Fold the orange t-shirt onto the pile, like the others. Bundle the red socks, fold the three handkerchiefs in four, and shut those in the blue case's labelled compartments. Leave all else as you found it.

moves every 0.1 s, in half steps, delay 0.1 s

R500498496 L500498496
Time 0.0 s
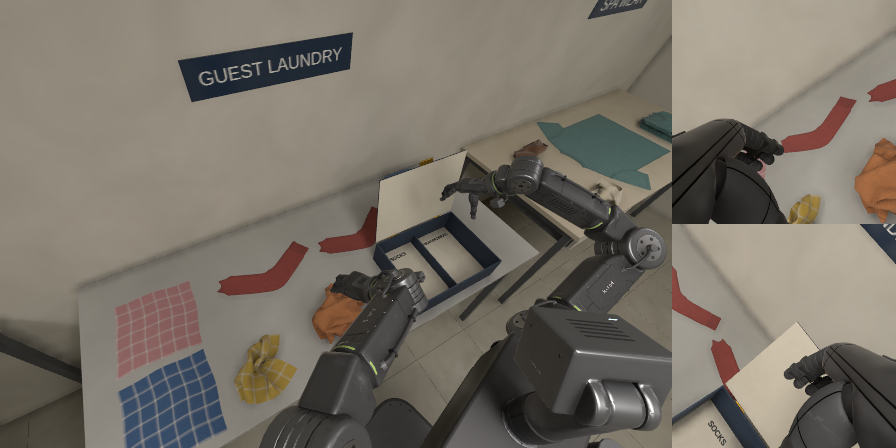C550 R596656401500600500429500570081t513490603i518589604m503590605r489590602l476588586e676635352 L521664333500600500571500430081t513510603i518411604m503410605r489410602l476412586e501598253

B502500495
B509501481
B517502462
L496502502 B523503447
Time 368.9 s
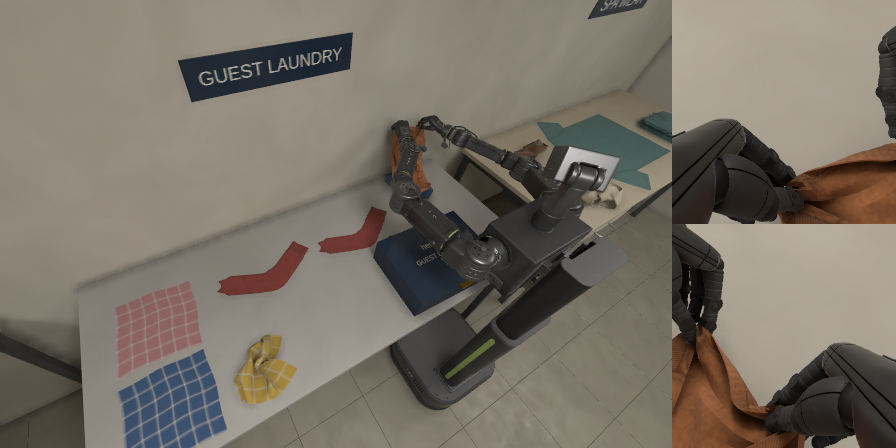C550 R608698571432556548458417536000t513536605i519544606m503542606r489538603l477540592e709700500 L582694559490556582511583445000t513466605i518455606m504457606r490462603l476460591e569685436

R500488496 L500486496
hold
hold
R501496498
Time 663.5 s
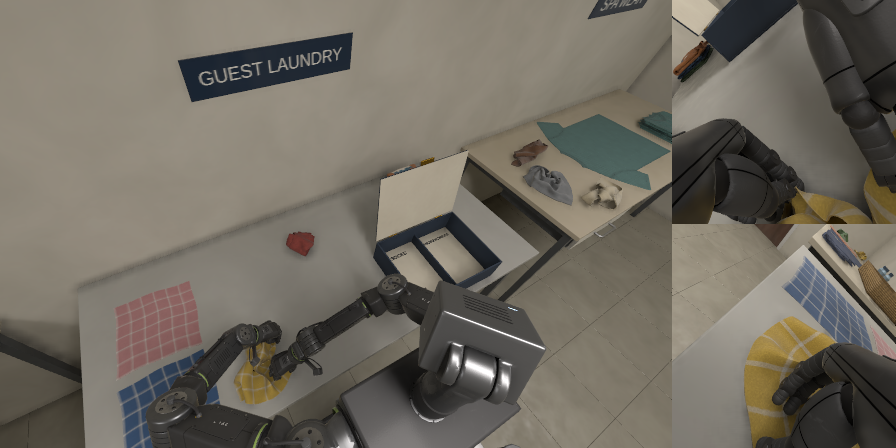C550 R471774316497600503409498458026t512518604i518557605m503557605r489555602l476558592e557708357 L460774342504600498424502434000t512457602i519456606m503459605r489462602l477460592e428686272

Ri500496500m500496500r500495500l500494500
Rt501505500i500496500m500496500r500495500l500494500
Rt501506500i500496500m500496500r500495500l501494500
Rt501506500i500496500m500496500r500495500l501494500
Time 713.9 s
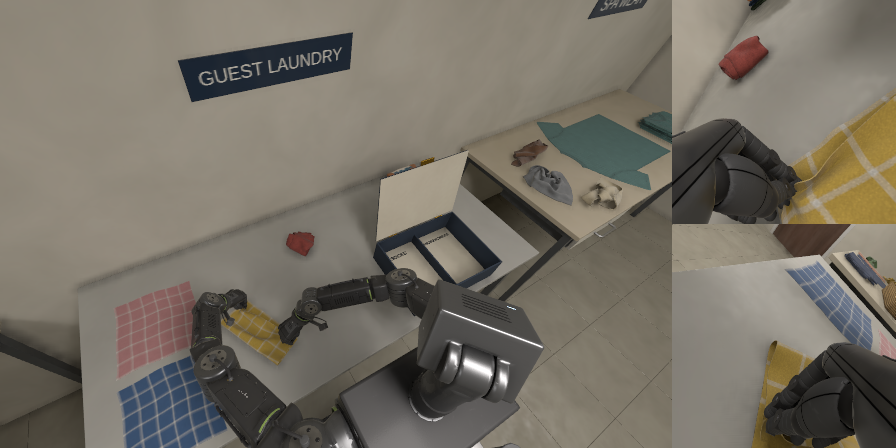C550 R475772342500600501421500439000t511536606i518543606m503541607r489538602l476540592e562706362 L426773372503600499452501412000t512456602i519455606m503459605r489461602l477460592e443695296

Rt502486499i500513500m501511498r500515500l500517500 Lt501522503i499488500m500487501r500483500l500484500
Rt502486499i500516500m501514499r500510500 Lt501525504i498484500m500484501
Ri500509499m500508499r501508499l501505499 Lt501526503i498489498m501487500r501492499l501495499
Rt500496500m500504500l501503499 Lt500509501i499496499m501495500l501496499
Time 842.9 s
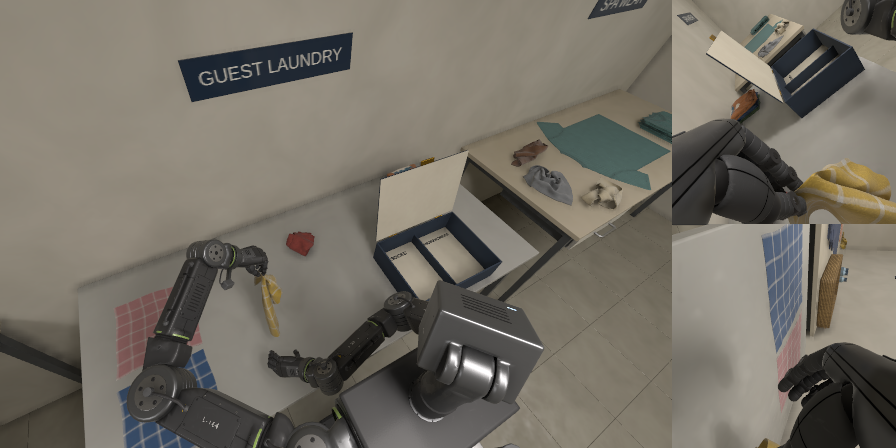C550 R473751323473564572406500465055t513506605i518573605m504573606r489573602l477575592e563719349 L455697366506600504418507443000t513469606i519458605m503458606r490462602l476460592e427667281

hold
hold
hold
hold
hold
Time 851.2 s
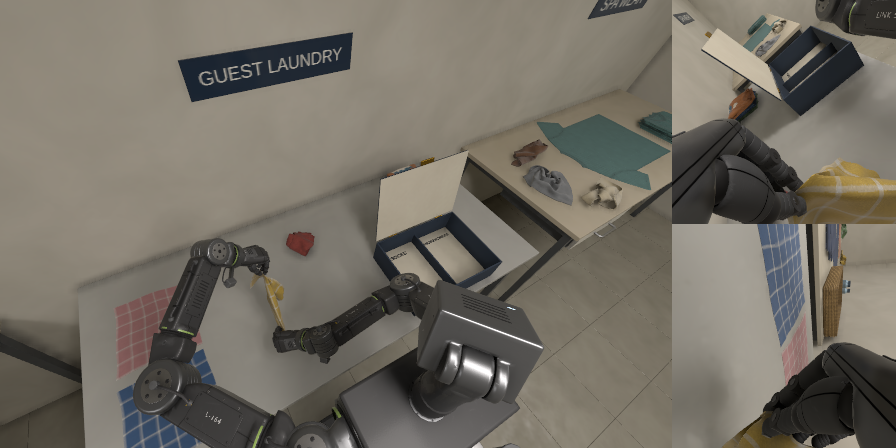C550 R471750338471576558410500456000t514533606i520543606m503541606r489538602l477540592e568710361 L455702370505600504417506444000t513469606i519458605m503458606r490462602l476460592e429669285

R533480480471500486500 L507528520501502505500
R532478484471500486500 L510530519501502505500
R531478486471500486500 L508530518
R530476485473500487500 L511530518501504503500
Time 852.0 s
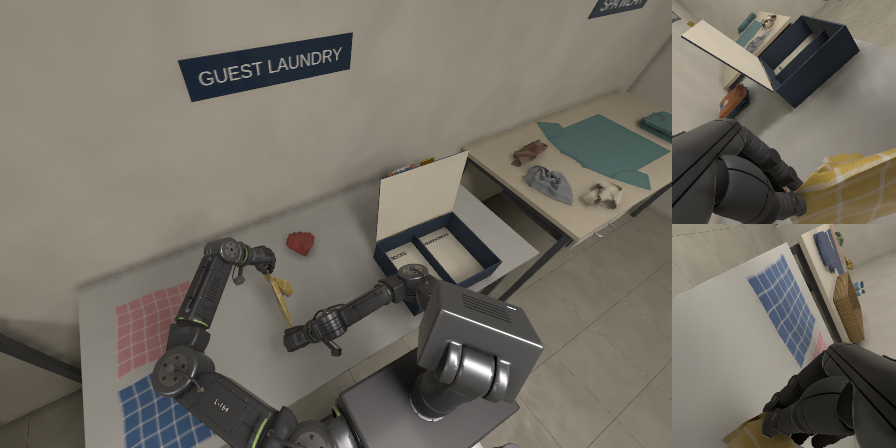C550 R481743331485594531410500456000t513533606i520543606m503541606r489538602l477540592e572705366 L457712377502600505415504447000t513469606i519458605m503458606r490462602l476460592e432673291

R527474490471498486500e511478518 L514536512501504503500
R526472492471498486500 L514536508501504503500
R526472494473500487500 L514536508501504503500
R524472495473500487500 L515536506502502504500
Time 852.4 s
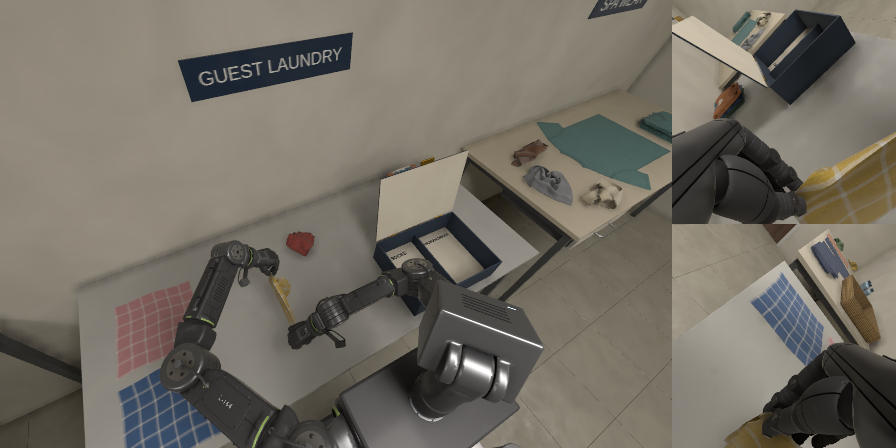C550 R485739329493599514411500455000t513533606i520543606m503541606r489538602l477540592e574702369 L459719379500600505414503449000t513469606i519458605m503458606r490462602l476460592e434676293

R523472497474500485500 L516538505501502505500e509510512
R522472499472500484500 L517538503501502505500
R521472500471500486500 L517536503
R518476501477500489500 L515530502501502503500
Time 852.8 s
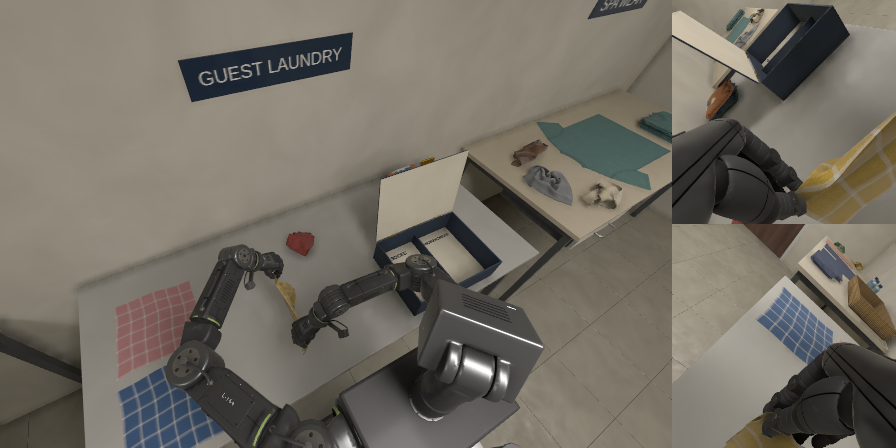C550 R490733328503600495411500455000t513533606i520543606m503541606r489538602l477540592e576699372 L461726380497600506413501451000t513469606i519458605m503458607r490462602l476460592e436679295

R513482501482500492500 L512524500
R510488499 L507514500502502501500
R506494497495500497500
hold
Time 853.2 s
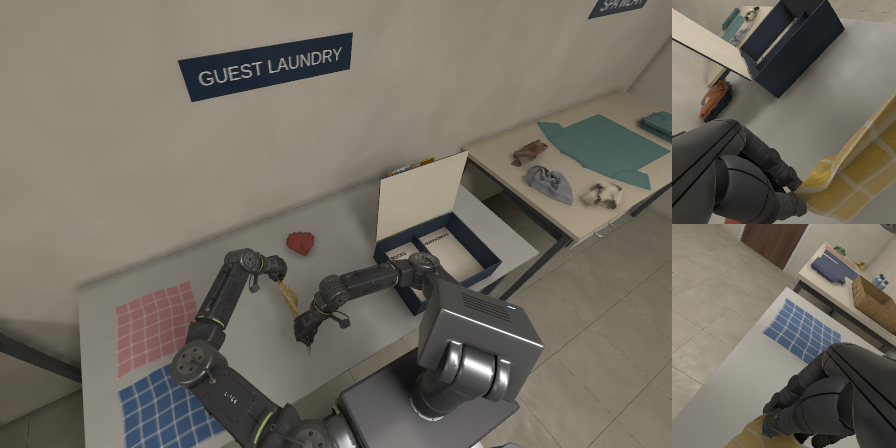C550 R492730328507599485411499455000t513533606i520543606m503541606r489538602l477540592e577699372 L463730380497600506413500451000t513469606i519458605m503458607r490462602l476460592e436681295

hold
R501500498
hold
hold
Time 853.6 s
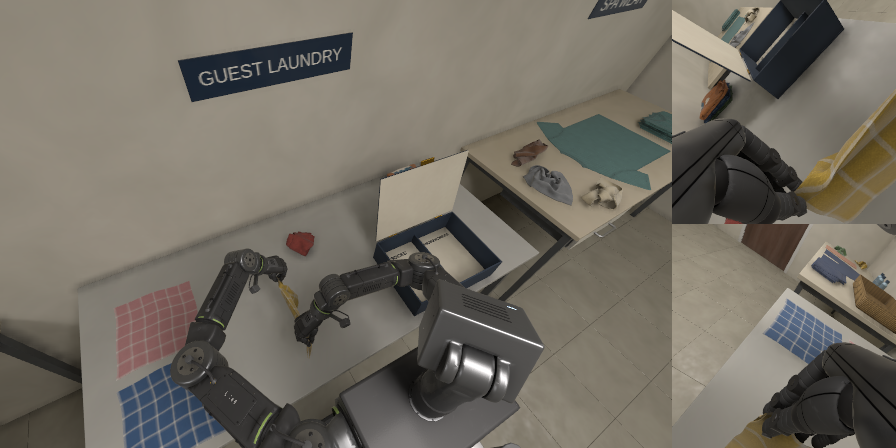C550 R492730328507599485411500455000t513533606i520543606m503542606r489538602l477540592e577699372 L463731380497600506412500452000t513469606i519458605m503458607r490462602l476460592e436681295

hold
hold
R514502504 L514502504
R526506511 L524504510
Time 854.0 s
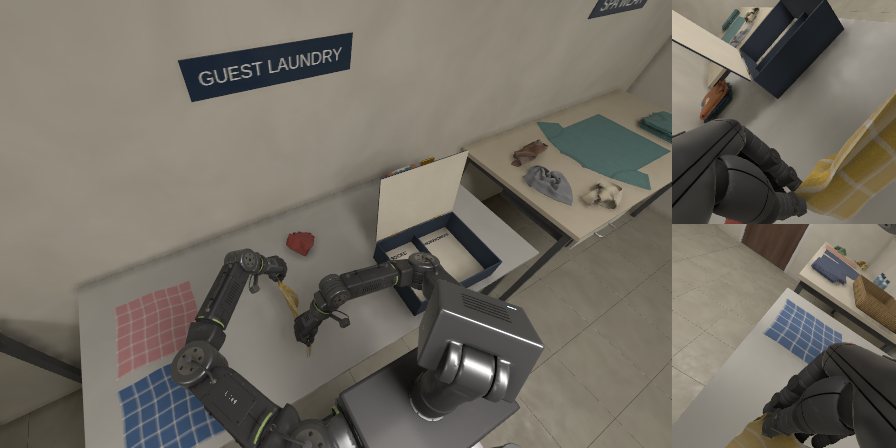C550 R492730328508599485411500455000t513533606i520543606m503542606r489538602l477540592e578699372 L463731381497600507412500452000t513469606i519458605m503458607r490462602l476460592e436681295

R538510518503500499500 L538506518503498499500
R545510522 L544506523
R548512525 L550508525504498498500
R549512526501500498500 L550510525504498498500
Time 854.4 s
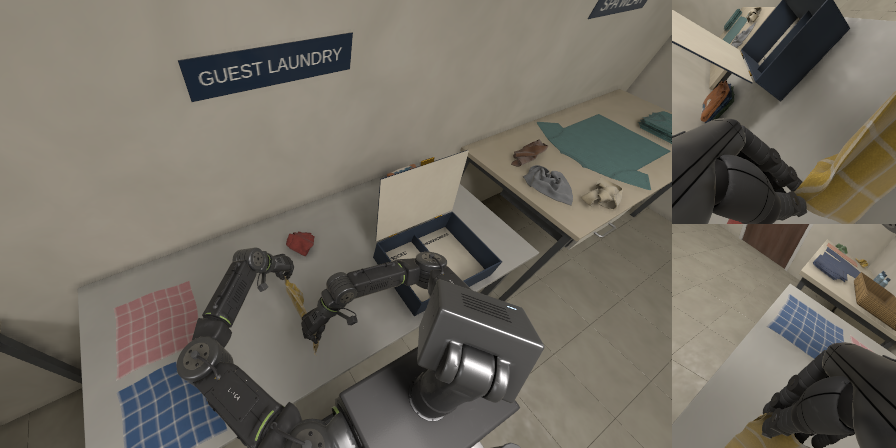C550 R498732331508599486411500455000t513533606i520543606m503542606r489538602l477540592e583699373 L469732384497600507413501451000t513469606i519458605m503458607r490462602l476460592e438682298

R551514527 L552512526e523504527
R552514526502500497500 L552512526505498499500
R552516526 L551514527505498499500
R550518525504500498500 L550516525505498499500
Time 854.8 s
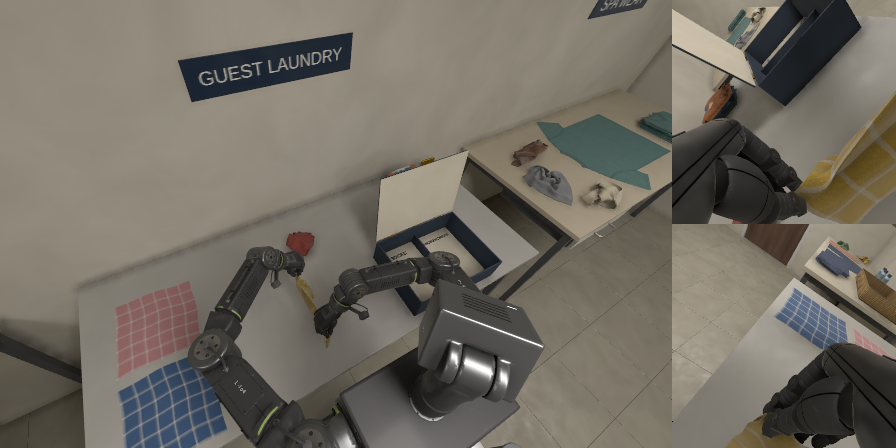C550 R508735337509599487411502455000t513533606i520543606m503542606r489538602l477540592e595698374 L479735389499600510413504450000t513469606i519458605m503458607r490462602l476460592e443683303

R547520523 L547518523505496499500
R544524521504498498500 L544522521506496497500
R533526515504498498500 L533524515509496496500
R520530509505500496500 L518528508509494496500
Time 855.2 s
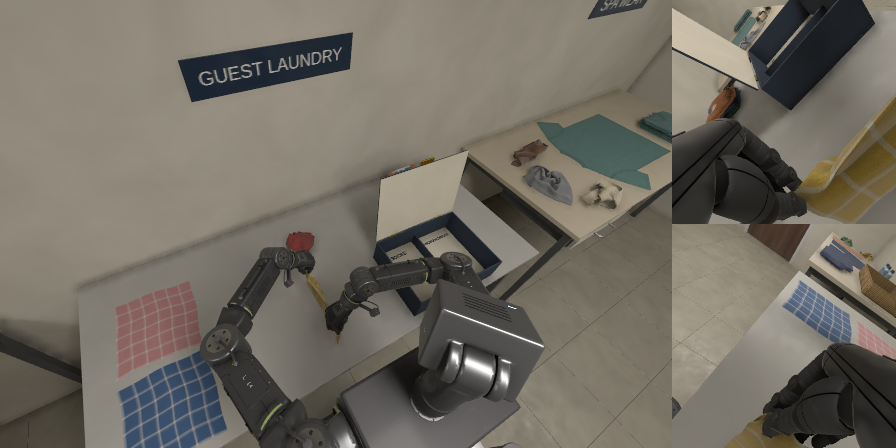C550 R516739341510599489411504455000t513533606i520543606m503542606r489538602l477540592e604698373 L487739393500599513415507448000t513469606i519458605m503458607r490462602l476460592e447686307

R501532498507500495500 L501532498512492495500
R485536489508500493500 L485534489515492495500
R473536479508500493500 L473536479515492495500
R464536474507500495500 L464536474515490495500
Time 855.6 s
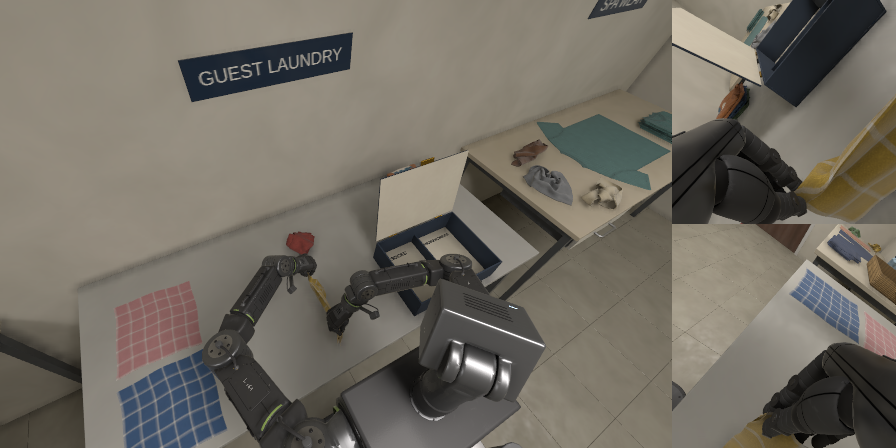C550 R514746341513599493411508455000t513533606i520543606m503542606r489538602l477540592e601700372 L486745393502598520417513445000t513469606i519458605m503458606r490462602l476460592e446691302

R460536472507500495500 L459536471515490495500
R459534471509500496500 L458536473515490495500
R457534470509500496500e441514491 L458536473513492494500
R456534472509500496500 L458538473512492495500
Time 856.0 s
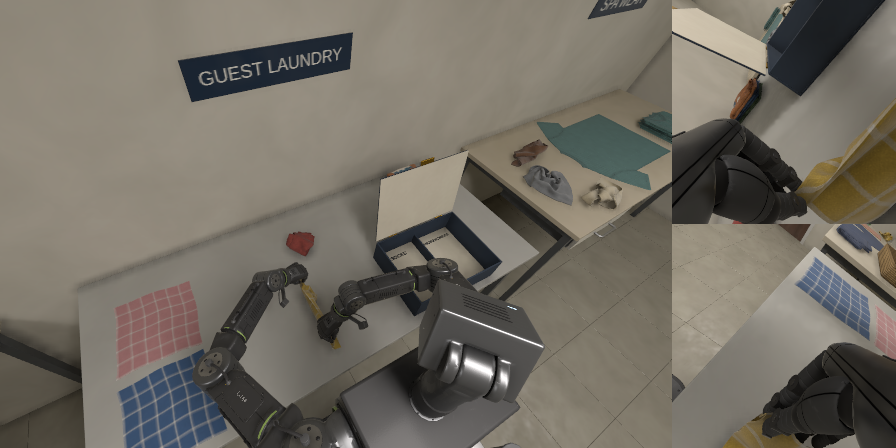C550 R508751337516599497411513455000t513533606i520543606m503542606r489538602l477540592e594703371 L479750389504596528421520442000t513469606i519458605m503458606r490462602l476460592e443695296

R456536472506500497500 L458538473512492495500e491526460
R458536473506500497500 L459536474514490496500
R459536471506498497500 L459536474514490496500
R459534471509498496500 L459536474514490496500
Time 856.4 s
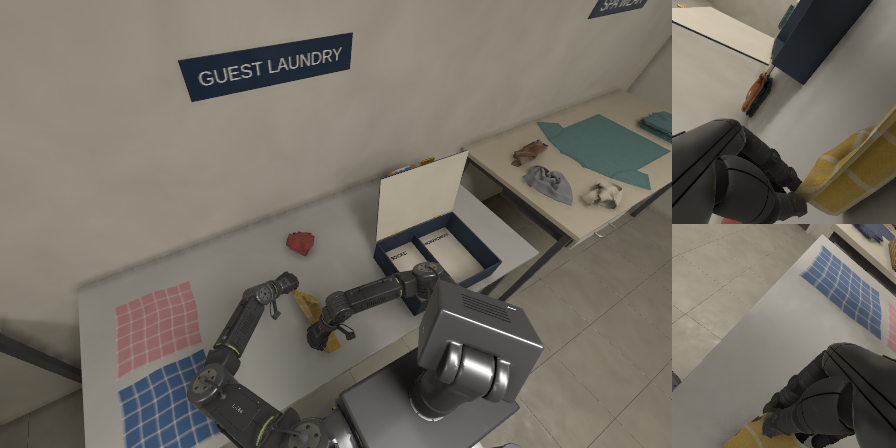C550 R500759333519598501412518456000t513533606i520543606m503542606r489538602l477540592e581707368 L471758385505593536425528439000t514469606i519458605m503459606r490462602l476460592e441702286

R458534473509500496500 L460538472512490495500
R459536474506500497500 L460536472511492497500
R461534475505500499500 L462534473511492497500i497509497
R464532474505500499500 L465532477511492497500
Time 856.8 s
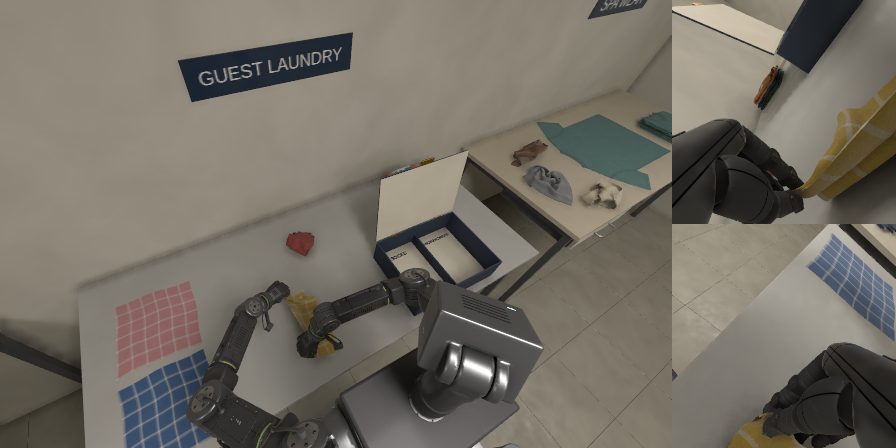C550 R492765329522597505413522456000t513533606i520543606m503542606r489538602l477540592e572710363 L463764380506590543429534438000t512466605i519457606m503463604r490462602l476460592e442708279

R466528478505500499500 L470530480508494498500
R472522481 L475524483507496500500
R484514488 L485514489
R492506493502500501500
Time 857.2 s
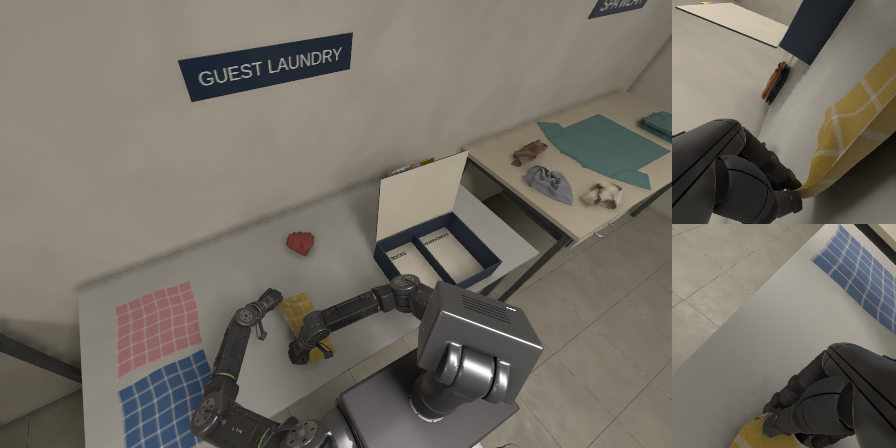C550 R487770326523597507413524456000t513533606i520543606m503542606r489538602l477540592e566711359 L458769377505588547432538437000t511466605i518457606m503463604r490462602l476460592e444712275

R500500496
hold
hold
hold
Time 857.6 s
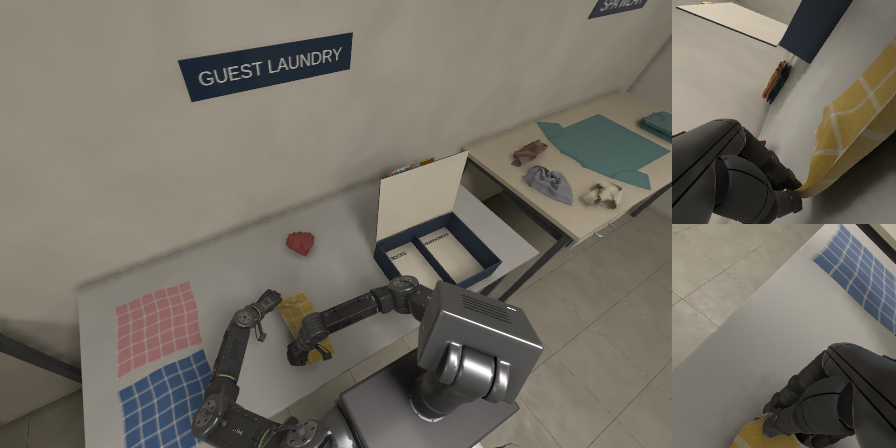C550 R487770325523597508413524456000t513533606i520543606m503542606r489538602l477540592e565712359 L458769377505588547432538437000t511466605i518457606m503463604r490462602l476460592e444712275

hold
Rt501516495i497492497m501497498r500502500l499501500 Lt502489496i499507497m500499500r499498500l500499500
Rt500505498i499501499m501505499r500508501l498508501 Lt502499499i500498500m499491502r499492501l499493501
Rt500491499i499513501m501514499r499516501l498518501 Lt501511500i500486501m499483501r499484501l499484501
Rt500487498i499516500r500515500l500519500 Lt501515500i500485500m499482501r499483500l500479500
Rt501485498i499517499m500514500r501510499l501512499 Lt501516500i500485499m501485500r501487500l501486499
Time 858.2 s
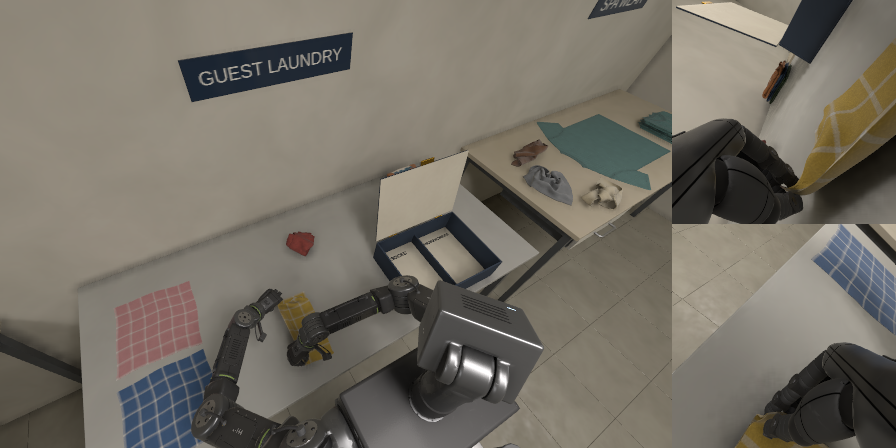C550 R487770325523597508413524456005t513531605i518548607m503550605r489548603l475551593e565712359 L458769377505588547432538437005t512469604i518450606m502452605r489451603l475450593e444712275

Rt500491499i499509498m500507500r501508499l501505499 Lt500508500i500494499r501492499
Ri500503499l501502499 Ll501498499
Ri500499500 Lm500499500
hold
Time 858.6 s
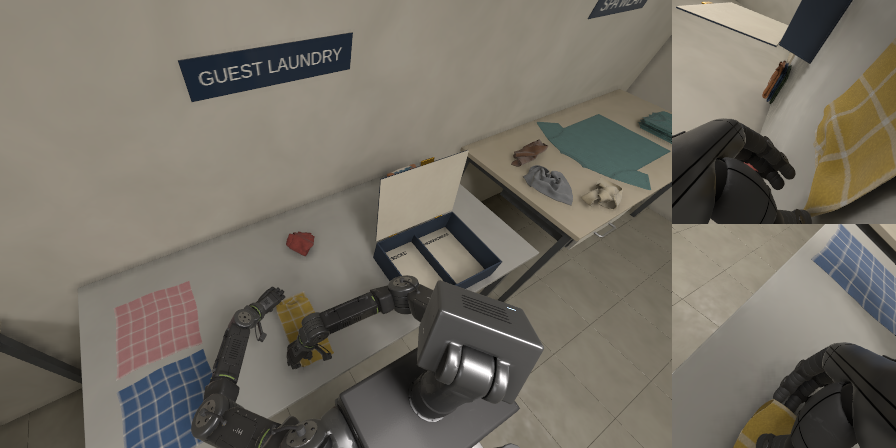C550 R487770325523597508413524456028t513519604i518559605m503559605r490559602l477560592e565712359 L458769377505588547432538437027t513480605i518441605m503441605r490441602l477439591e444712275

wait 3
R500498496 L497498501
R498498492 L492496502
R496496486 L487494506
R497492482 L484492507
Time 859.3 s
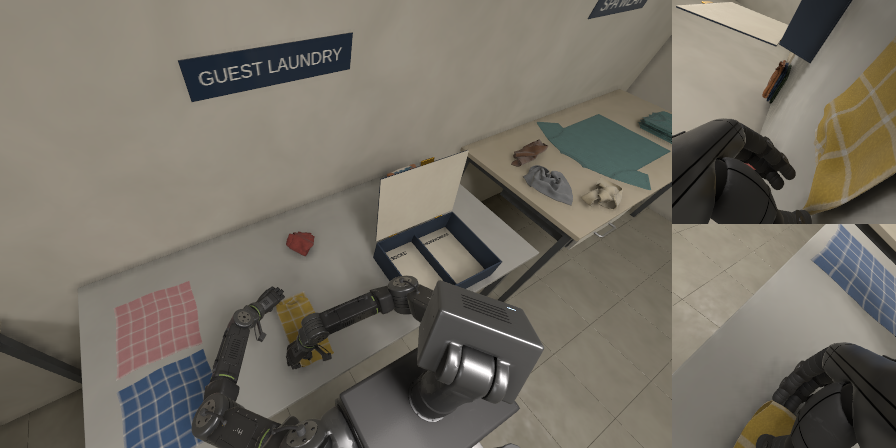C550 R486770325523597508413524456027t513519604i518559605m504559605r490559602l477560591e564712358 L457769378505588547432537437027t513480605i518441605m503441605r490440602l477439591e444712276

R498488480 L480488507
R502482480 L476484505498500499500
R507472488501508503500 L475476499495500501500
R513462498501518505500 L476470493490502506500
